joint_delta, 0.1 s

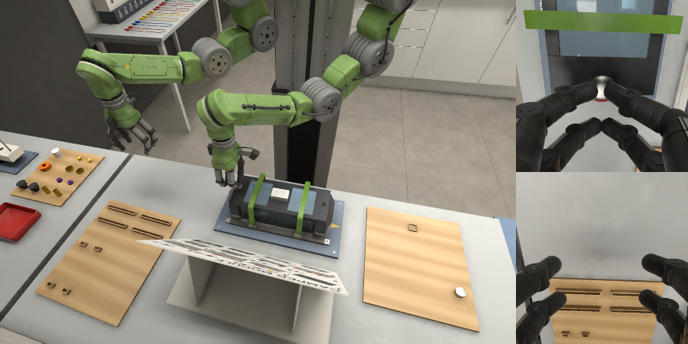R joints 40 -25 92 43 124 143 -7, 387 -453 200, 0 0 -100, -2 100 0, 69, tips 19 -43 147, 18 43 146, -18 43 147, -18 -43 147. L joints -46 10 37 66 120 147 -14, 412 -140 140, 0 1 -100, 100 0 0, 5, tips 18 9 146, 18 -12 147, -18 -7 148, -18 7 148. Torso joints 828. Base. Camera 898 120 776, -63 -23 -74, -27 96 -6

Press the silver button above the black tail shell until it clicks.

R500500500500500500500501t500500500i500500500m500500500r500500500 L500503492501506492506495t500495500i500505500m500503499r500498499 B500500500
